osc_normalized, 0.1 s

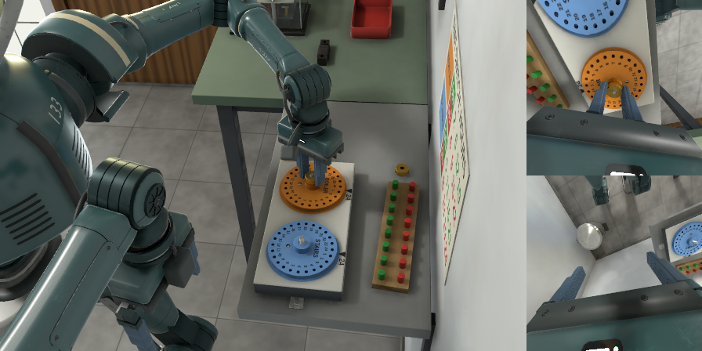R 344 -92 247, 0 0 -100, 0 100 0, 110. L 387 328 70, 0 0 -100, -95 31 0, 25. Base. Camera 653 -405 885, -31 62 -72, 93 36 -9

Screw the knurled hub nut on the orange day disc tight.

[0.000, 0.000, 0.000, 0.000, 0.000, 0.000, -1.00, 0.000, 0.000, 0.000, 0.000, 0.000, -0.213, 0.76, 0.000, 0.000, 0.000]
